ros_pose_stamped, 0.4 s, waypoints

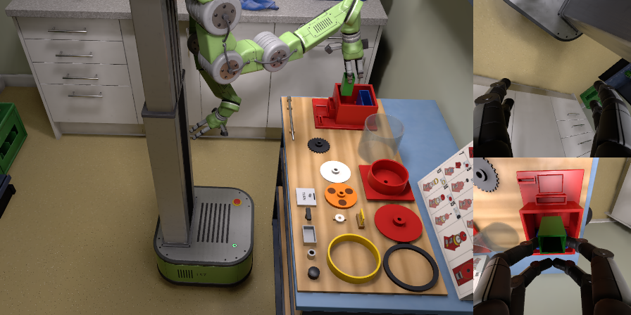R 554 74 1046, 25 0 -97, 1 100 0, 34, tips 18 -25 147, 18 26 147, -18 8 141, -18 -7 142. L -3 257 591, -44 24 -87, -80 -55 25, 126, tips 18 74 147, 18 -74 147, -18 -74 147, -18 74 147. Base. Camera 182 -1282 1939, -2 71 -70, 100 4 1
right_pose: {position: {x: 0.5535, y: 0.0740, z: 1.0457}, orientation: {x: 0.004, y: 0.992, z: 0.002, w: 0.127}}
right_gripper: {position: 0.0344}
right_thumb: {thumb_x: 0.0183, thumb_y: -0.0247, thumb_z: 0.1466}
right_index: {index_x: 0.0184, index_y: 0.0258, index_z: 0.1470}
right_middle: {middle_x: -0.0184, middle_y: 0.0076, middle_z: 0.1414}
right_ring: {ring_x: -0.0184, ring_y: -0.0068, ring_z: 0.1416}
left_pose: {position: {x: -0.0028, y: 0.2572, z: 0.5907}, orientation: {x: 0.841, y: -0.476, z: -0.258, w: 0.003}}
left_gripper: {position: 0.1261}
left_thumb: {thumb_x: 0.0184, thumb_y: 0.0740, thumb_z: 0.1466}
left_index: {index_x: 0.0184, index_y: -0.0741, index_z: 0.1465}
left_middle: {middle_x: -0.0184, middle_y: -0.0741, middle_z: 0.1465}
left_ring: {ring_x: -0.0184, ring_y: 0.0741, ring_z: 0.1465}
base: {forward: 0.0000, left: 0.0000, turn_left: 0.000}

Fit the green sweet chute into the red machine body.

right_pose: {position: {x: 0.5543, y: 0.0728, z: 0.9989}, orientation: {x: 0.005, y: 0.992, z: 0.001, w: 0.127}}
right_gripper: {position: 0.0200}
right_thumb: {thumb_x: 0.0183, thumb_y: -0.0101, thumb_z: 0.1420}
right_index: {index_x: 0.0184, index_y: 0.0058, index_z: 0.1410}
right_middle: {middle_x: -0.0184, middle_y: 0.0065, middle_z: 0.1410}
right_ring: {ring_x: -0.0184, ring_y: -0.0057, ring_z: 0.1412}
left_pose: {position: {x: -0.0027, y: 0.2573, z: 0.5906}, orientation: {x: 0.841, y: -0.476, z: -0.258, w: 0.003}}
